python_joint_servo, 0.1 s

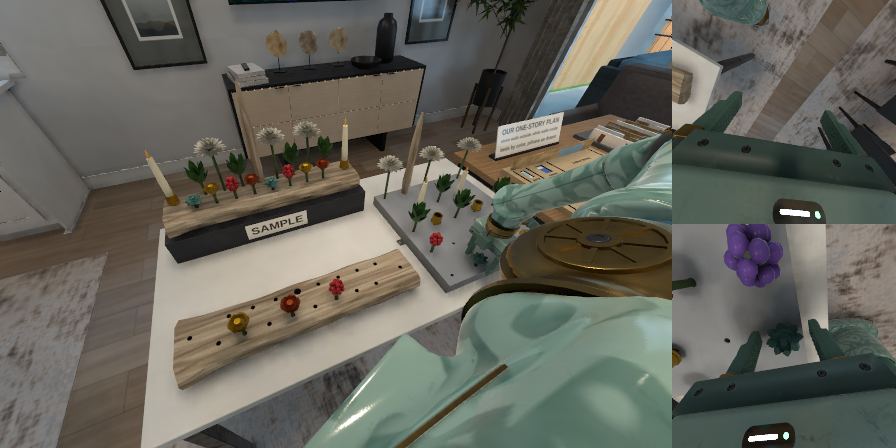R joints 64 102 -115 84 119 -43 -86, 159 -661 23, 0 0 -100, -94 35 0, 66. L joints 137 90 -118 122 143 -128 79, 326 424 309, 0 0 -100, 0 100 0, 110. Torso joints 400. Base. Head -43 44. Camera 106 -56 607, 52 -49 -70, -68 -73 0
right.servo_j([1.117, 1.776, -1.998, 1.474, 2.075, -0.755, -1.505])
right.gripper.move(0.066)
left.servo_j([2.384, 1.572, -2.059, 2.138, 2.503, -2.229, 1.376])
left.gripper.move(0.110)
torso.move(0.400)
base.move(0.000, 0.000, 0.000)
head.move(-0.753, 0.773)

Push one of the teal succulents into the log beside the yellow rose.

right.servo_j([1.117, 1.776, -1.997, 1.474, 2.073, -0.756, -1.503])
right.gripper.move(0.043)
head.move(-0.752, 0.773)
